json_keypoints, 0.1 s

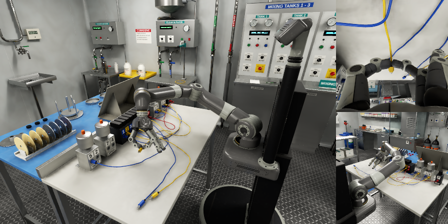R 555 364 60, -17 37 -92, -97 -20 10, 0, tips 0 -14 158, 30 110 168, 0 9 160, -30 108 169. Base. Camera 48 1048 668, 41 -81 -42, -90 -45 -2
{"arm": {"points": [575.2, 320.6, 169.5, 565.1, 366.5, 58.7, 545.6, 362.4, 60.6], "thumb": [0.0, -14.2, 157.8], "index": [30.3, 110.5, 168.5], "middle": [0.0, 9.0, 160.3], "ring": [-30.3, 108.5, 168.7]}, "base": [0.0, 0.0, 0.000]}

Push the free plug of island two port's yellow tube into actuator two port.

{"arm": {"points": [577.9, 324.1, 182.2, 570.0, 374.9, 73.3, 550.3, 373.7, 76.0], "thumb": [0.0, -12.0, 156.9], "index": [30.3, 115.9, 164.4], "middle": [0.0, 5.0, 158.3], "ring": [-30.3, 108.7, 168.5]}}
